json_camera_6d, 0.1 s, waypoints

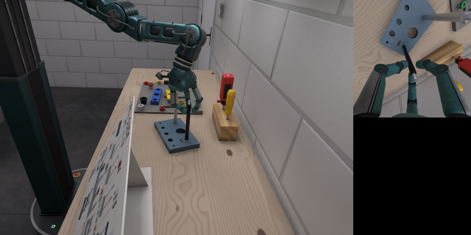R 43 -35 831, 22 76 61, 85 -45 26, 21, tips 0 -19 153, 16 9 153, -16 9 152. Base. Camera 547, 4 -86 -51
{"arm": {"position": [0.043, -0.035, 0.831], "rotation": [-0.474, -0.459, 0.752, 0.852, -0.453, 0.261], "gripper": 0.021, "thumb": [0.000, -0.019, 0.153], "index": [0.016, 0.009, 0.153], "middle": [-0.016, 0.009, 0.152]}, "base": [0.000, 0.000, 0.000]}

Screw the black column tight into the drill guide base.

{"arm": {"position": [0.043, -0.035, 0.831], "rotation": [-0.838, -0.299, 0.457, 0.532, -0.637, 0.558], "gripper": 0.021, "thumb": [0.000, -0.019, 0.153], "index": [0.016, 0.009, 0.153], "middle": [-0.016, 0.009, 0.152]}, "base": [0.000, 0.000, 0.000]}
